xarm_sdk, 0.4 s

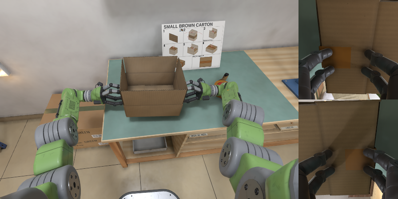R 582 -198 850, 1 100 -2, 3 -2 -100, 54, tips 18 -35 146, 18 35 147, -18 37 147, -18 -34 146. L 587 98 850, -1 -100 -1, -4 -1 100, 57, tips 18 36 147, 18 -37 147, -18 -35 147, -18 33 146. Base. Head -4 52. Camera 110 -6 1413, 61 -4 -79, -7 -100 0
right.set_servo_cartesian([581.7, -198.1, 850.2, -91.0, -2.0, -0.5])
right.set_gripper_position(365)
right.move_thumb(17.9, -35.3, 146.4)
right.move_index(18.4, 34.8, 146.7)
right.move_middle(-18.4, 36.6, 146.9)
right.move_ring(-18.4, -34.2, 145.9)
left.set_servo_cartesian([586.9, 98.4, 850.3, 90.6, -2.1, -0.6])
left.set_gripper_position(382)
left.move_thumb(18.5, 35.8, 146.8)
left.move_index(18.4, -36.8, 147.2)
left.move_middle(-18.4, -34.6, 146.7)
left.move_ring(-18.4, 33.5, 146.4)
base.move(0.0, 0.0, 0.0)
head.move(-3.9, 51.9)

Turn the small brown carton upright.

right.set_servo_cartesian([583.4, -199.4, 811.8, -103.8, -0.2, -0.7])
right.set_gripper_position(372)
right.move_thumb(18.9, -35.3, 146.4)
right.move_index(18.4, 35.2, 147.2)
right.move_middle(-18.4, 35.5, 147.2)
right.move_ring(-18.4, -38.2, 147.8)
left.set_servo_cartesian([586.8, 98.4, 812.2, 103.2, -0.5, -0.9])
left.set_gripper_position(372)
left.move_thumb(18.4, 35.4, 146.3)
left.move_index(18.4, -36.6, 147.7)
left.move_middle(-18.4, -35.8, 146.7)
left.move_ring(-18.4, 39.5, 148.4)
base.move(-0.1, 0.0, 0.0)
